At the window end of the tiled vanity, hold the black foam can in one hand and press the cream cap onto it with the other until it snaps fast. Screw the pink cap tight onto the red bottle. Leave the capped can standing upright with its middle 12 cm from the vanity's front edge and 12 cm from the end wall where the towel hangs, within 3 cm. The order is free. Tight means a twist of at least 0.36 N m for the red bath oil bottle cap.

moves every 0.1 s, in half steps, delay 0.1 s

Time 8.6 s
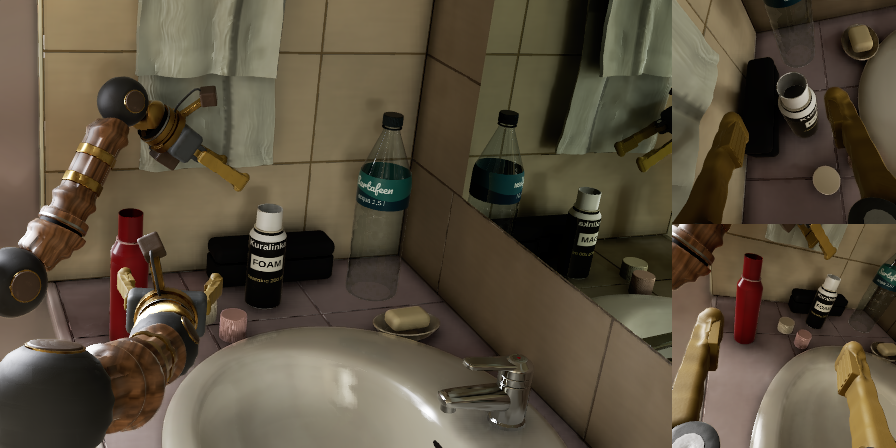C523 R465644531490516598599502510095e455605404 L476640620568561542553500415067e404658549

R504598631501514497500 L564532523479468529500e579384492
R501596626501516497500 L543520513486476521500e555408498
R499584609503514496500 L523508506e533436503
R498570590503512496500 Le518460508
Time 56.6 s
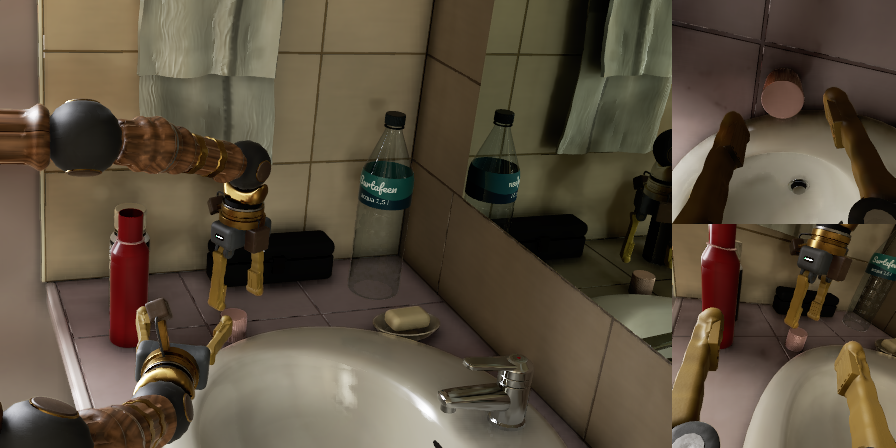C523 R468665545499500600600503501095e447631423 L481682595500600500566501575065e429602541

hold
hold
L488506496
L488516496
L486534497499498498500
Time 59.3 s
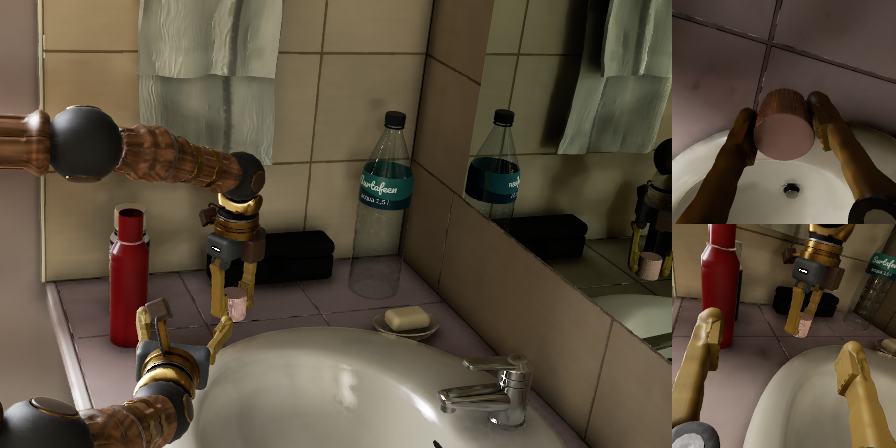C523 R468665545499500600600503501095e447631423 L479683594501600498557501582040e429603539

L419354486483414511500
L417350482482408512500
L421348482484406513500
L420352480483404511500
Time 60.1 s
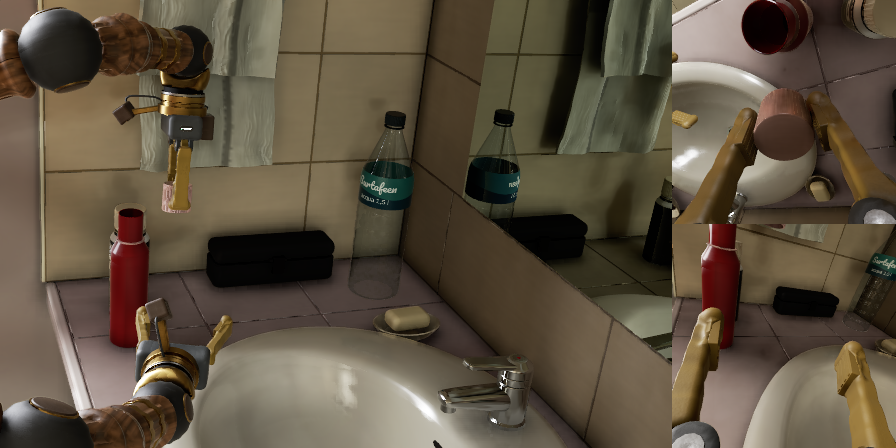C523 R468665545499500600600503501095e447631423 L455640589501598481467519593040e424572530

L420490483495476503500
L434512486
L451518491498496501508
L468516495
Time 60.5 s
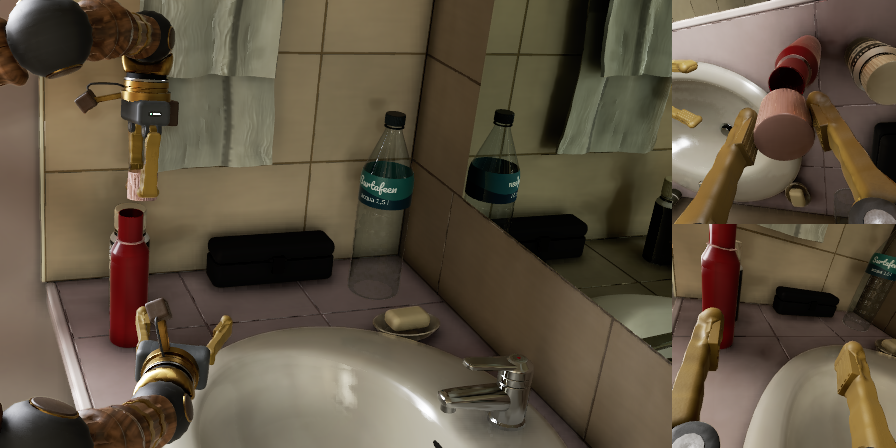C523 R468665545499500600600503501095e447631423 L444638586503598478454520586040e422567526

L481510496
hold
hold
L496500500
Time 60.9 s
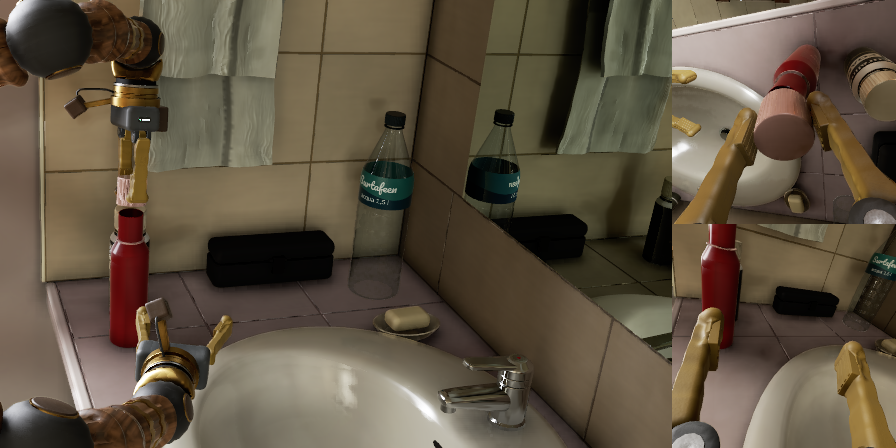C523 R468665545499500600600503501095e447631423 L441640586502597478453521586040e423567525

hold
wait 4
L494500499
hold
hold
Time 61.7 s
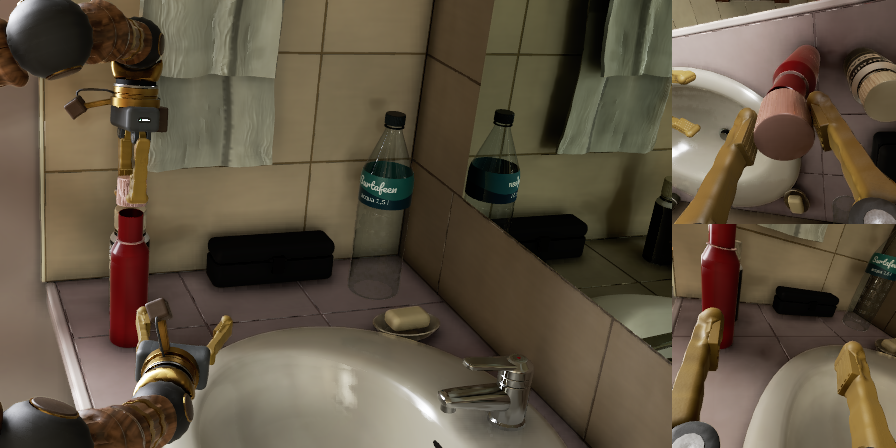C523 R468665545499500600600503501095e447631423 L441640586502597478453521586040e423567525

hold
Le504510514
L494498499e494490523
Le480466535
Le467452545
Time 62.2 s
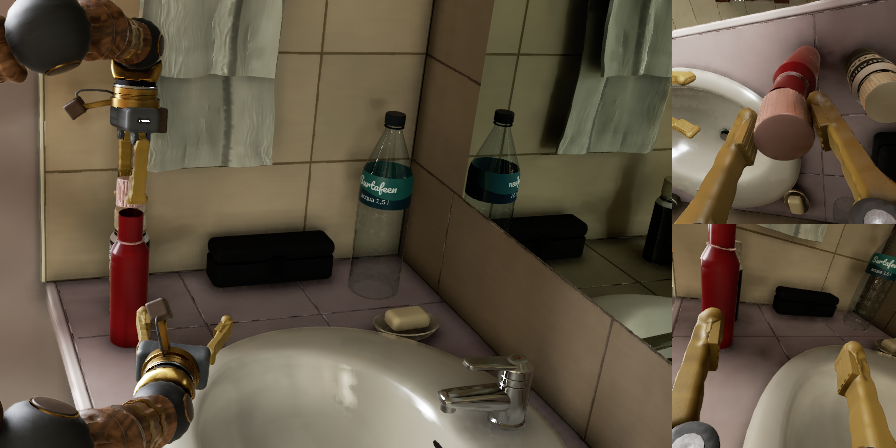C523 R468665545499500600600503501095e447631423 L441640586502597478453521586040e421564526

Le460448552
Le456452557
L497498499e458460561
L500502500e474482552
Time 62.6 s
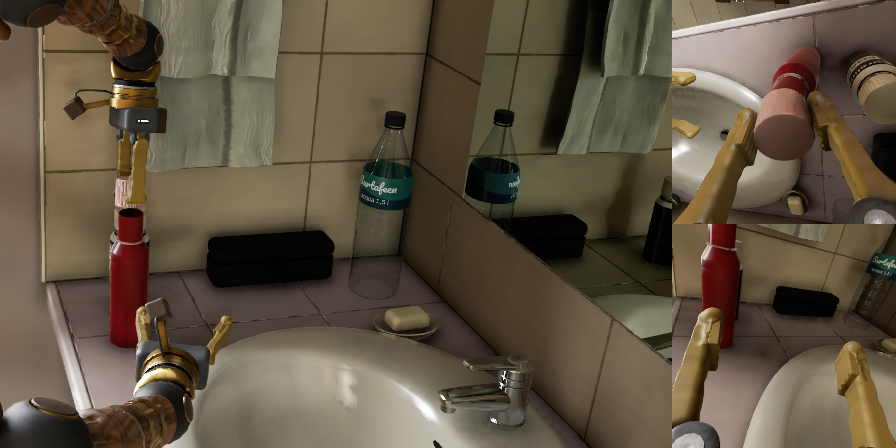C523 R468665545499500600600503501095e447631423 L441640586502597478453521586040e414555531

L501510502e495504539
L500512500
L499512498
L496508493
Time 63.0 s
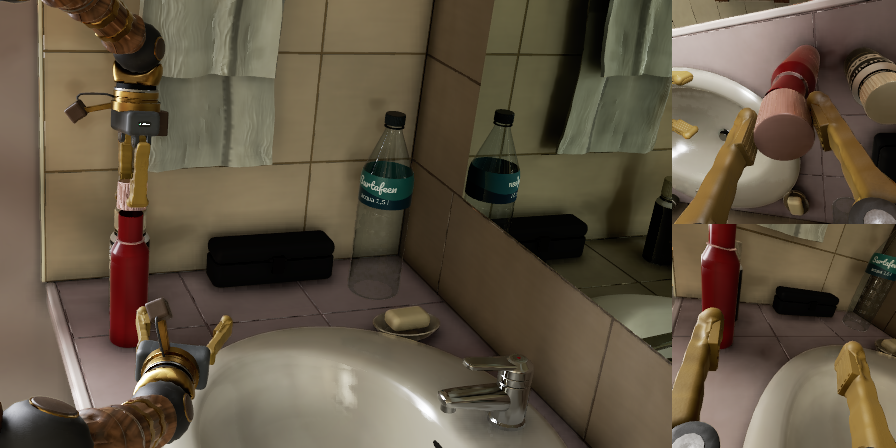C523 R468665545499500600600503501095e447631423 L441641586502597478453521586040e409550537

L495506489
L497504488506500501500
L498504489512500500500
L498506494522500500500
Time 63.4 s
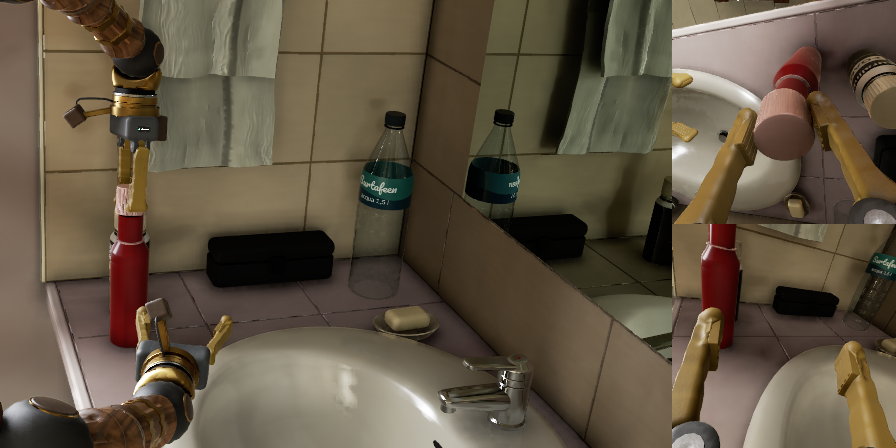C523 R468665545499500600600503501095e447631423 L441643585502598479453520586040e409550536

L495510496529500500500
L497516499532500501500
L496524500529500500500
L497530502519500500500
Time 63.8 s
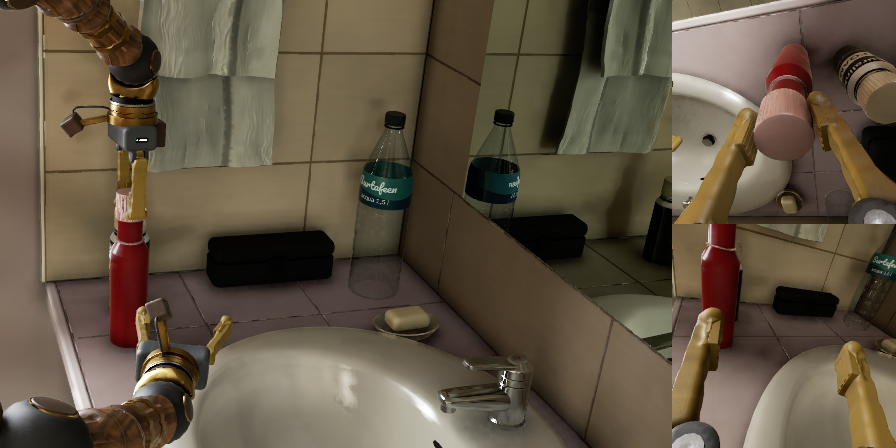C523 R468665545499500600600503501095e447631423 L441645584502600494453506588040e411550528

L496536500512500500490
L496530500e525532513
L496522500
L496510500
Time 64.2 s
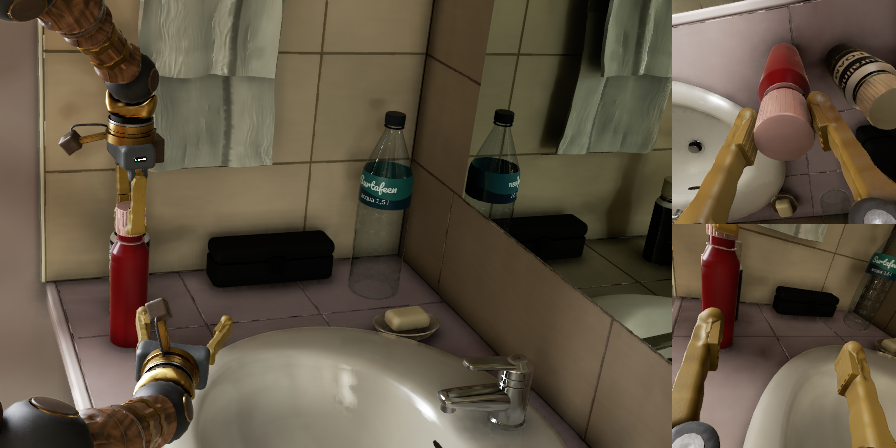C523 R468665545499500600600503501095e447631423 L441650584502600501453500588040e413552524

hold
hold
L497502499500524500500
L497502499500550500500
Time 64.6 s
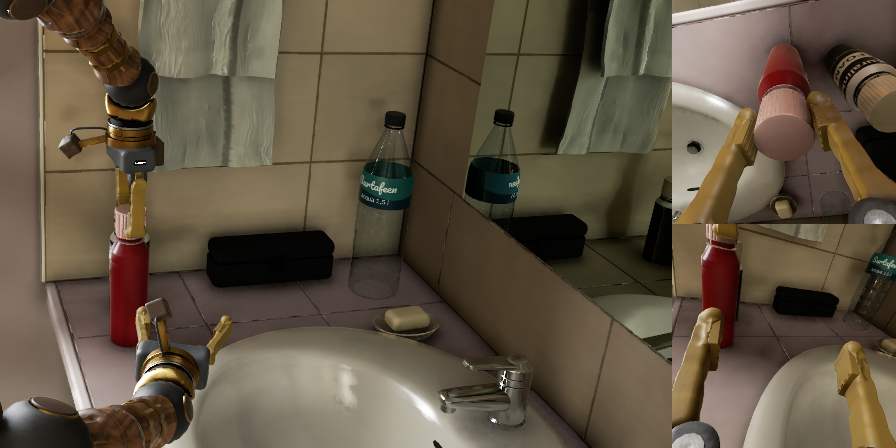C523 R468665545499500600600503501095e447631423 L441651584502600501453500588040e413552525

L497504499500588500500
L496506500500616500500e492500550
L496506500498634501500e492502550
L494506499498644501500e498508544
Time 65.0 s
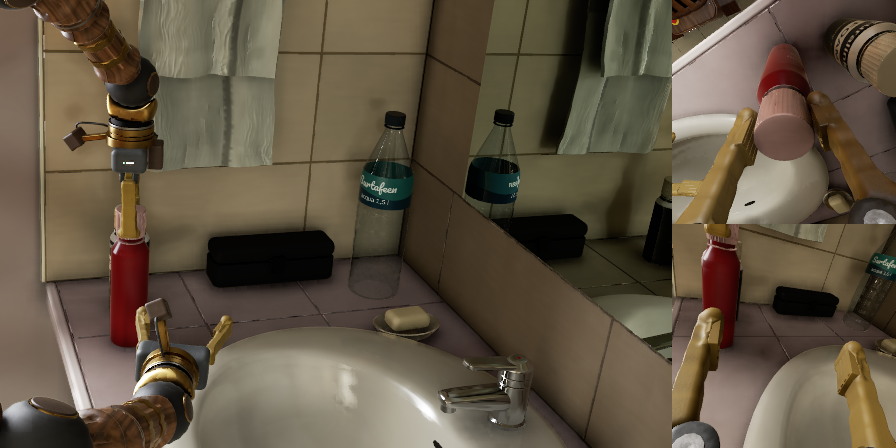C523 R468665545499500600600503501095e447631423 L441651584501600500498500600040e411550528

L494506499498646501500e513520527
L496506498498648501500e523526516
L496506498498648501500e529532508
L494506499498648501500e529534508
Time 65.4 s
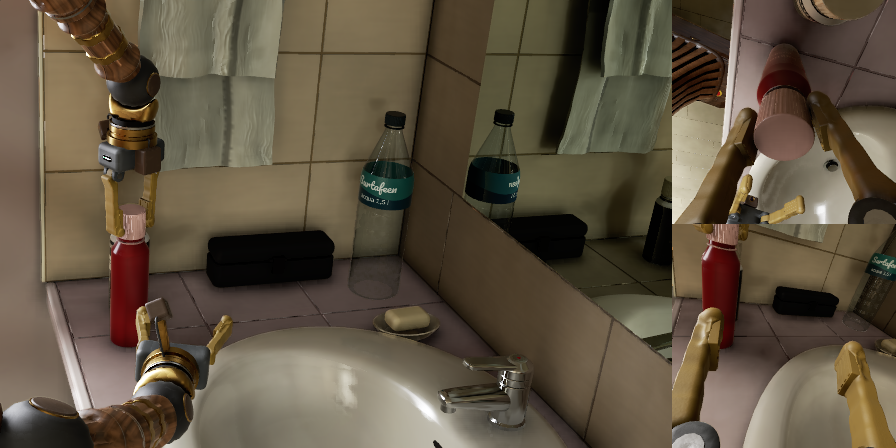C523 R468665545499500600600503501095e447631423 L442651585501600499570500571040e408548533

L494506499498648501500e528534506
L494506499498648501500e529534505
L496506498498650501500e533534503
L496506498499650503500e531534504
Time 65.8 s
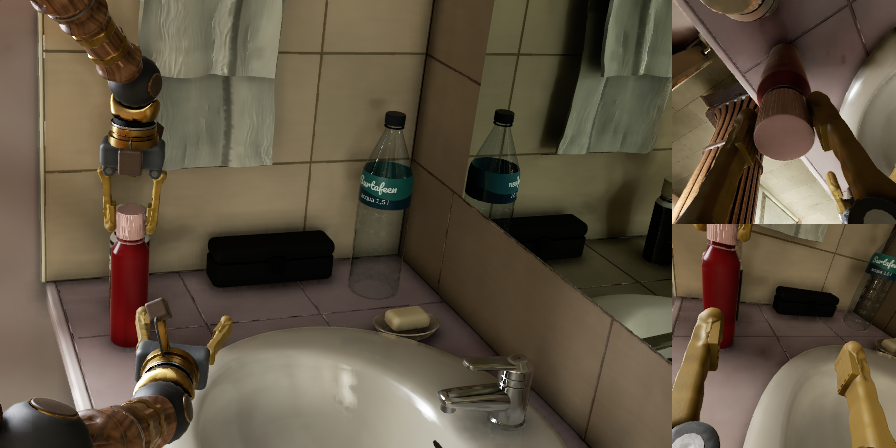C523 R468665545499500600600503501095e447631423 L442651585500600499600500499040e408548533

L494506499499650503500e530534502
L493508497499648503500e529534500
L493510497499648503500e528532503
L493514497499648503500e530534502
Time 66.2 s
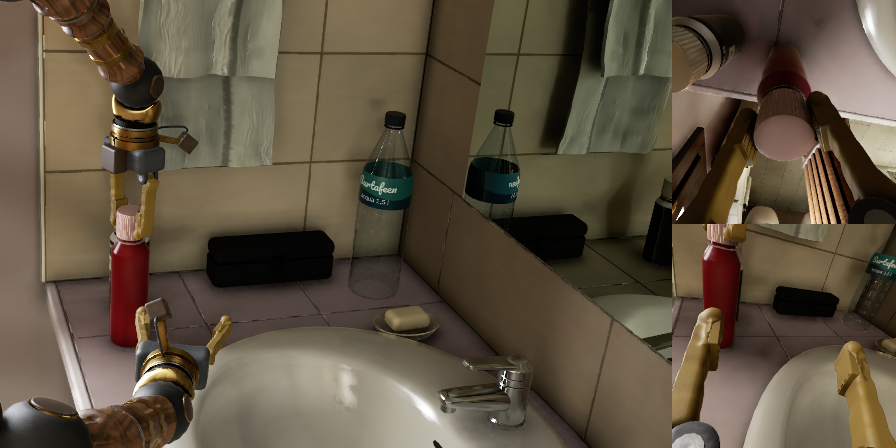C523 R468665545499500600600503501095e447631423 L442651585499600500568500426040e409549532

L494518499499648503500e529534508
L494524499499648503500e530536509
L494530499499646503500e532538508
L494534499499642503500e530538509
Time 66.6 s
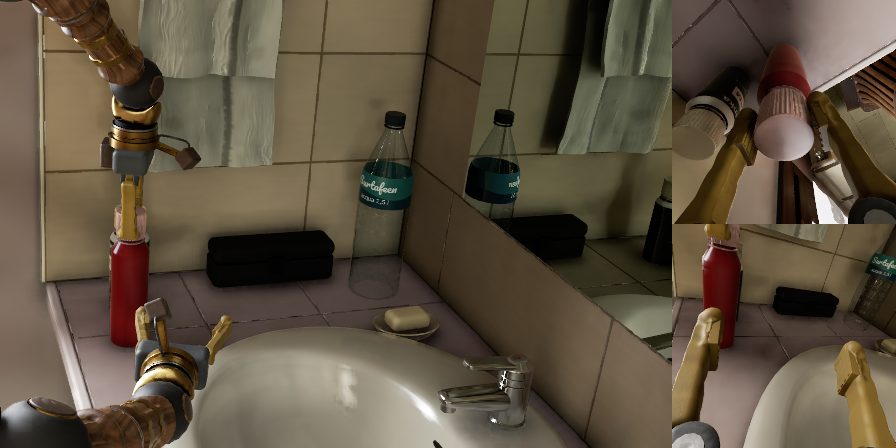C523 R468665545499500600600503501095e447631423 L442652584499600501494501400040e409549532

L494534499499626503500e530538509
L494536499501610502500e530538506
L494536499501594502500e528536510
L493536497501584502500e528534510
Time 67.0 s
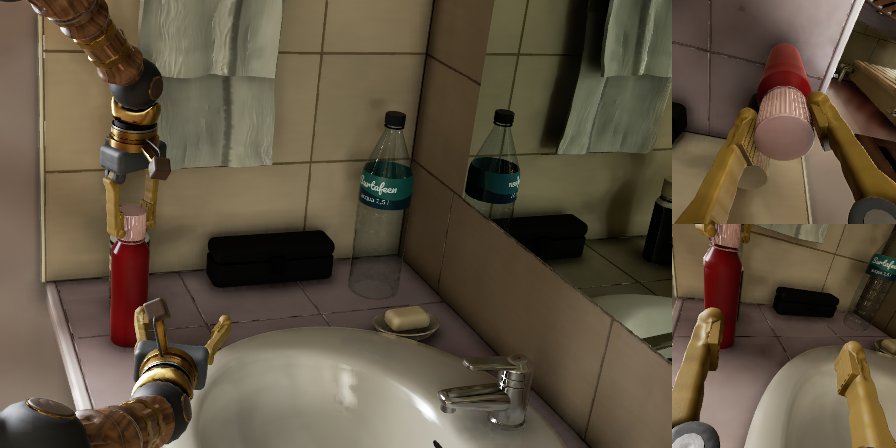C523 R467665544499500600600503501095e447631423 L442652585499600502432501427040e409549532

L493534497501578502500e526534514
L493534497498570501500e524530518
L493528497498556501500e520528520
L493522497498538501500
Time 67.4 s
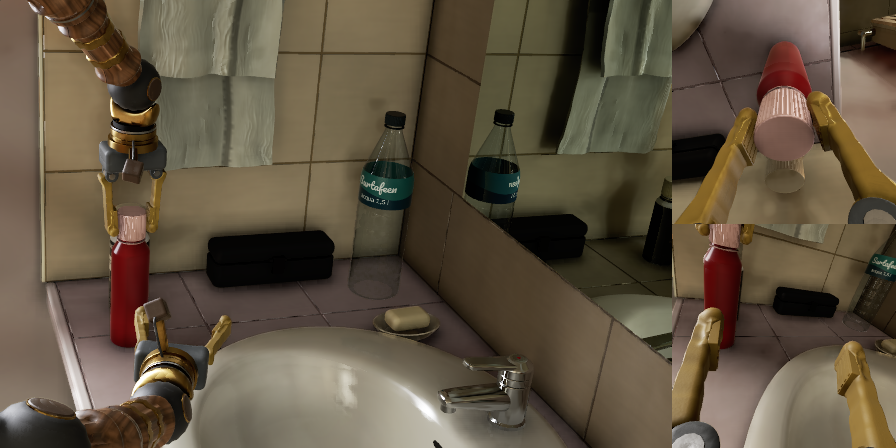C523 R467665544499500600600503501095e447631423 L442652584500600503408502460040e408548531

L493512500498522501500
L493504500
L493502500
hold
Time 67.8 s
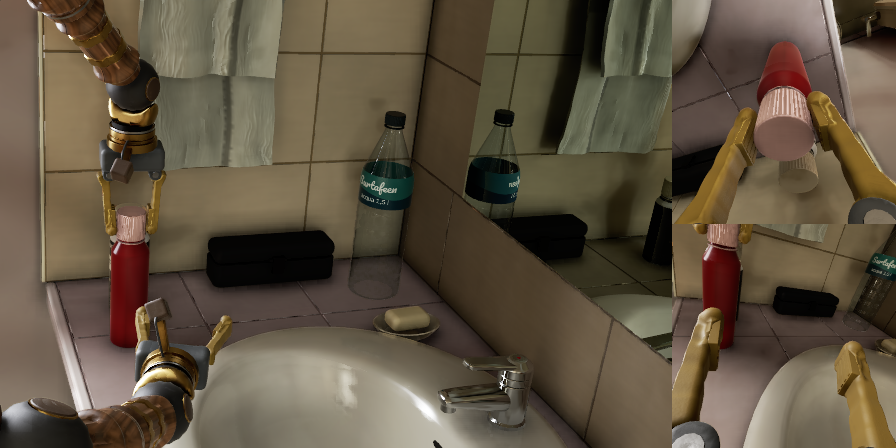C523 R468665545499500600600503501095e447631423 L442652584501600503404501472040e407547532

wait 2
L496508500
L496516500499502503500
L496526500499504503500
L493538500499510503500
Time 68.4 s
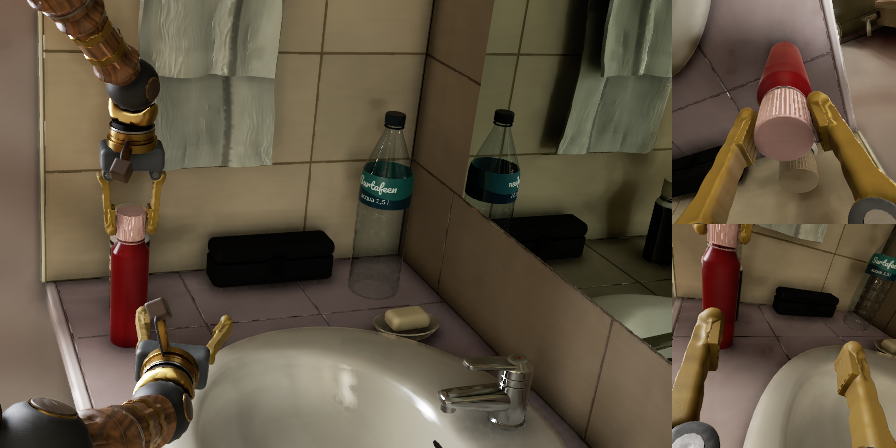C523 R468665545499500600600503501095e447631423 L442652584501600503404501473040e407547532

L494540502498526501500
L493542500498540504500
L493538500497546502500
L493534500498540504500
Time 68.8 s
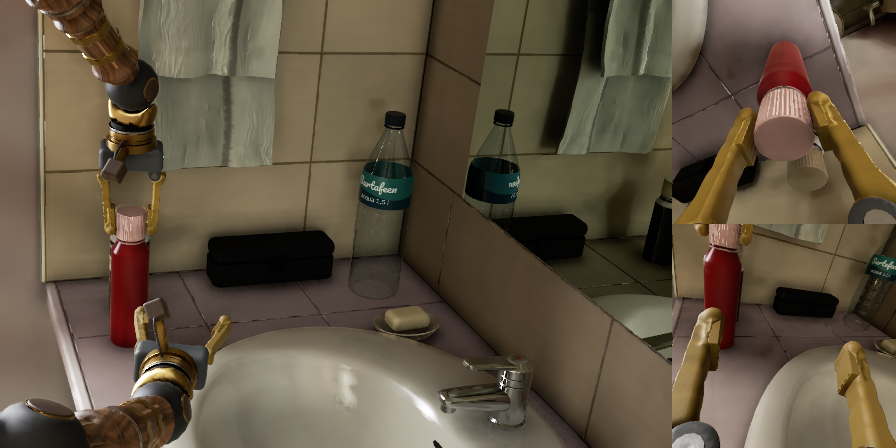C523 R467664544499500600600502501095e447631423 L442652584501600504401502486040e407547534

L494522499498526504500
L494510499
L494504499
L493502497
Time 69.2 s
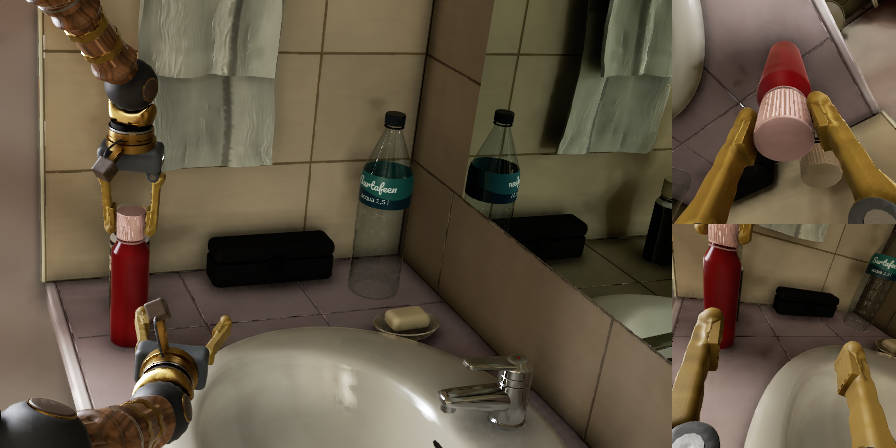C523 R468665545499500600600503501095e447631423 L442652585502600503400502499040e405546535

hold
hold
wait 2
L494500499498500501526
L494498499
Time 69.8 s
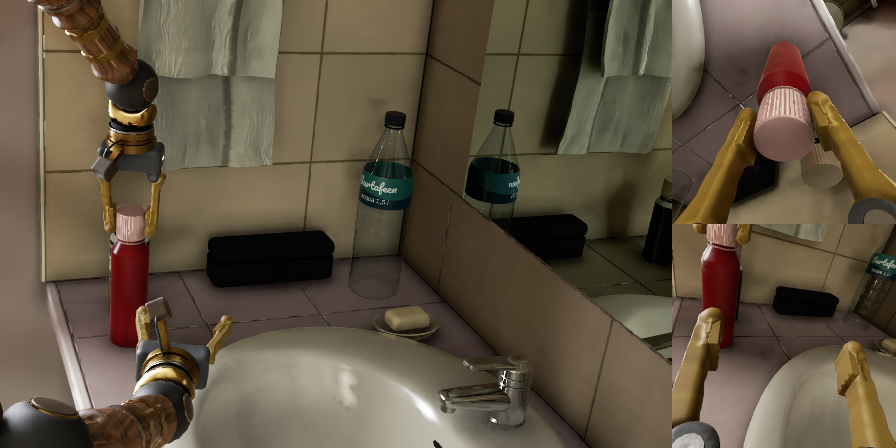C523 R468665545499500600600503501095e447631423 L442652584501600503400501500040e405545535

L496496500
L496494500
L496486500
L496474500
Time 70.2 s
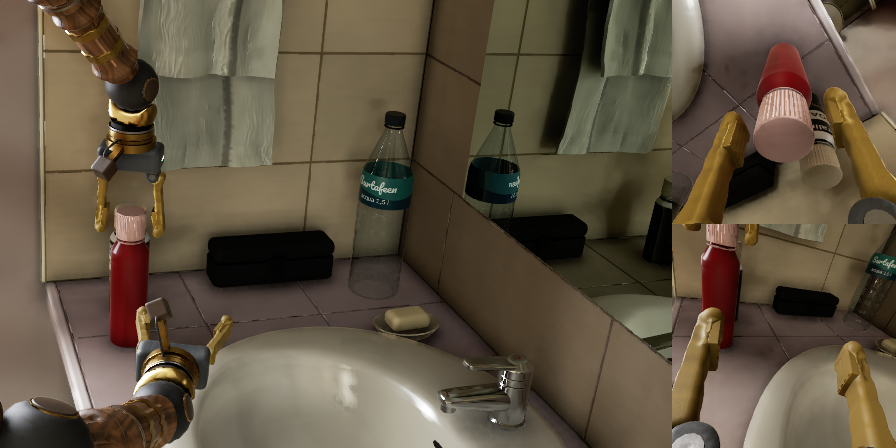C523 R468665545499500600600503501095e447631423 L441652584501600502400501500066e404545535

L496446500
L497422499
L497404499e505498468
L496400498e509500466
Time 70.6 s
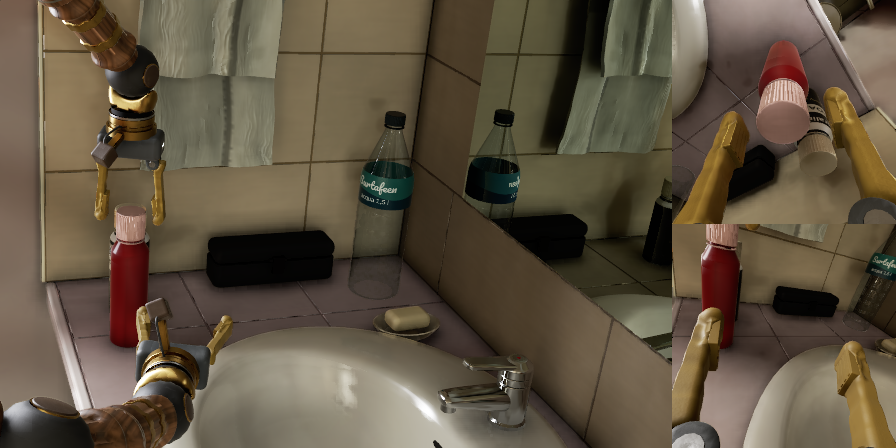C523 R468665545499500600600503501095e447631423 L441645584501600502400501500066e402543533

L496414498
L497436499
L496462500
hold
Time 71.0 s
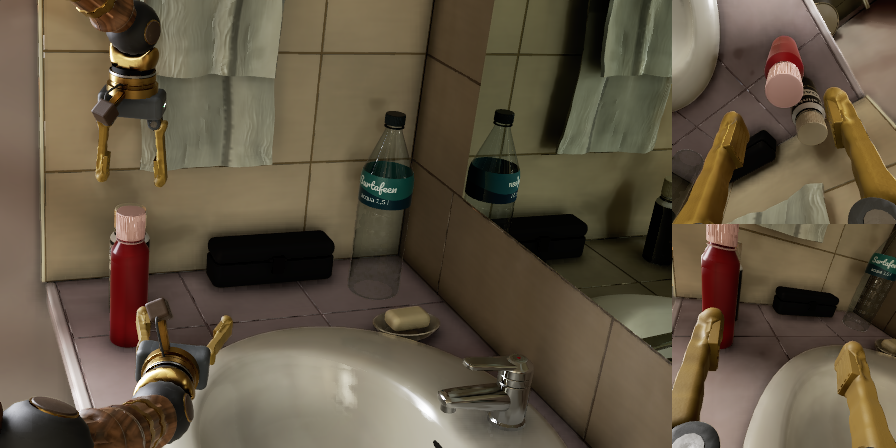C523 R468665545499500600600503501095e447631423 L441631584501600502400501500066e399539526

hold
hold
hold
hold
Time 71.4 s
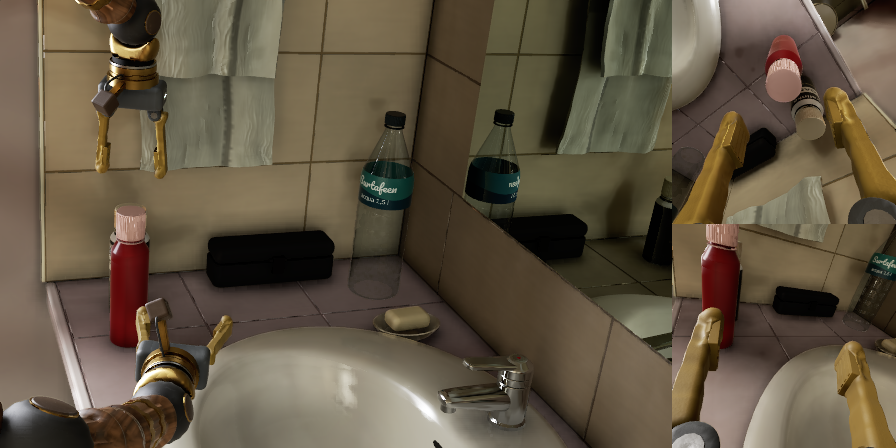C523 R468665545499500600600503501095e447631423 L441629584501600502400501500066e399539526

hold
hold
hold
hold
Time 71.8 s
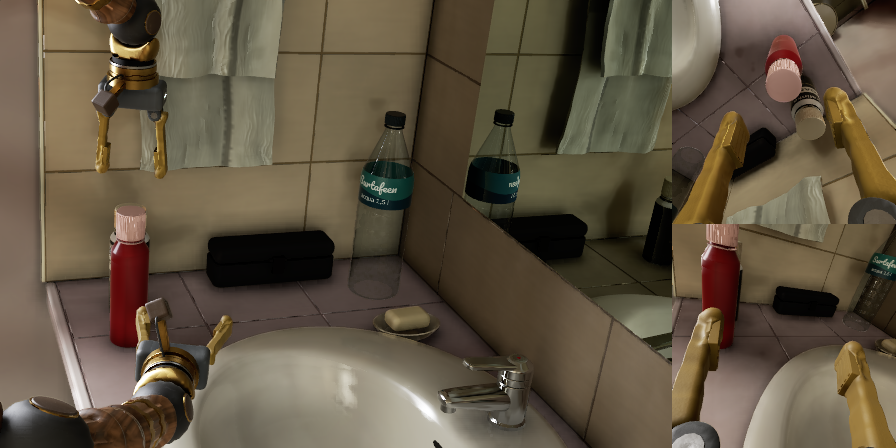C523 R468665545499500600600503501095e447631423 L441629584501600502400501500066e399539526

hold
hold
hold
hold
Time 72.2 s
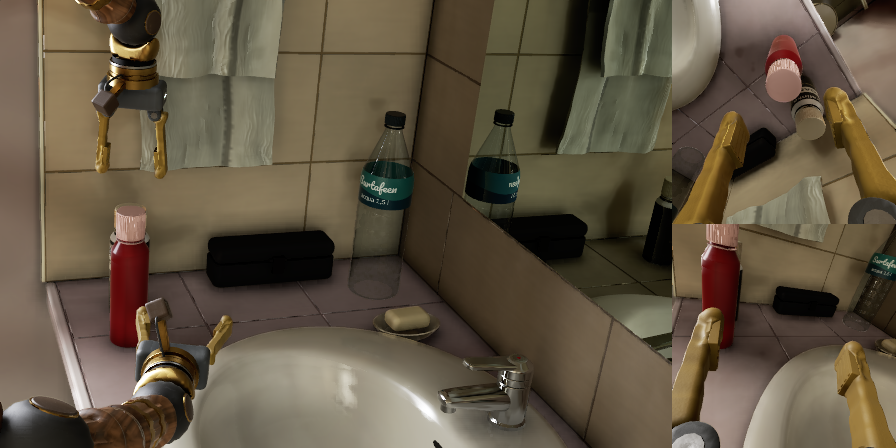C523 R468665545499500600600503501095e447631423 L441629584501600502400501500066e399539526

done
